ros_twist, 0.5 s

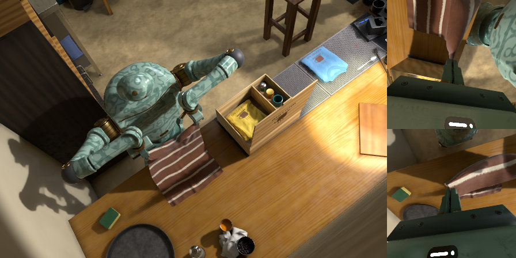R 337 -155 249, 3 1 -100, 6 100 1, 2. L 339 140 231, 3 0 -100, -100 0 -3, 2. Base. Camera 1050 -140 1650, -43 15 -89, 59 79 -15

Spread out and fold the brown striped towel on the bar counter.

right_twist: {linear: {x: -0.004, y: 0.000, z: -0.086}, angular: {x: 0.01, y: 0.03, z: 0.00}}
right_gripper: {position: 0.000}
left_twist: {linear: {x: -0.004, y: 0.000, z: -0.087}, angular: {x: 0.01, y: 0.04, z: 0.00}}
left_gripper: {position: 0.000}
cmd_vel: {linear: {x: 0.000, y: 0.000}, angular: {z: 0.000}}
